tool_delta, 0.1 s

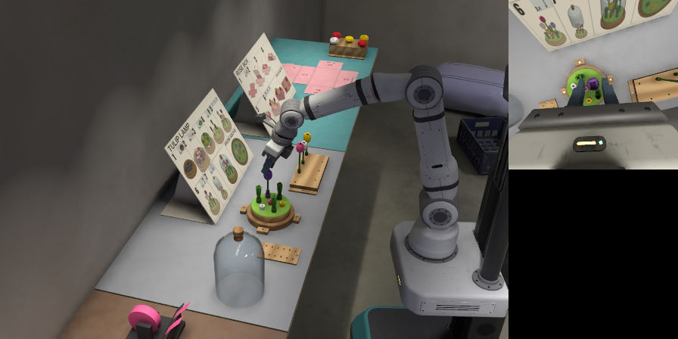R 33 1044 1563, -31 94 16, 47 0 88, 31. Camera 1209, -1 56 83, 100 1 0

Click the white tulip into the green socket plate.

R510517470500500500500
